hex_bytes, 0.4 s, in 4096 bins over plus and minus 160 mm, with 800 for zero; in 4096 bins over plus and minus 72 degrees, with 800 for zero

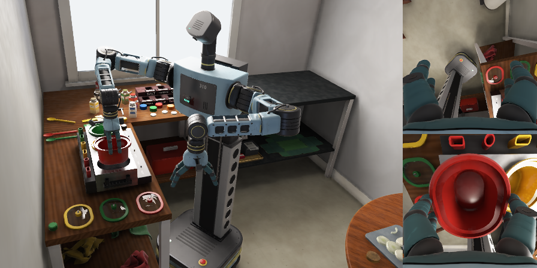R -339 814 1309, 0 100 0, -36 0 93, 112, tips 19 -71 128, 19 71 128, -19 72 127, -19 -71 128. L 21 761 998, 0 100 0, -99 0 -14, 112, tips 19 76 126, 19 -75 126, -19 -75 126, -19 75 126. Base. Camera 1013, 3 49 87, 100 -6 0

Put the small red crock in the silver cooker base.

7FD802A1A800800800016800800800800800800800800800800800800800800800800800800000800800800800800800800800800800800800800800800
